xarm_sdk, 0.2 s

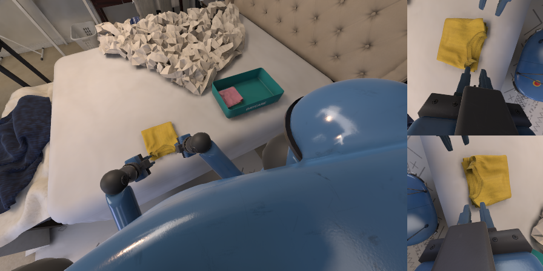R 384 -41 116, 47 34 -81, 88 -7 48, 24. L 382 108 116, 46 -34 -82, -88 -6 -47, 23. Base. Camera 87 -29 740, 42 -22 -88, -45 -89 0
right.set_servo_cartesian([383.9, -40.6, 115.6, 149.6, -19.2, 96.2])
right.set_gripper_position(213)
left.set_servo_cartesian([382.1, 107.6, 115.9, -149.9, -19.2, -96.6])
left.set_gripper_position(209)
base.move(0.0, 0.0, 0.0)

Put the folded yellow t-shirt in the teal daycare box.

right.set_servo_cartesian([408.5, -39.3, 111.0, 151.8, -18.7, 95.5])
right.set_gripper_position(286)
left.set_servo_cartesian([407.1, 107.3, 111.3, -152.1, -19.0, -95.9])
left.set_gripper_position(281)
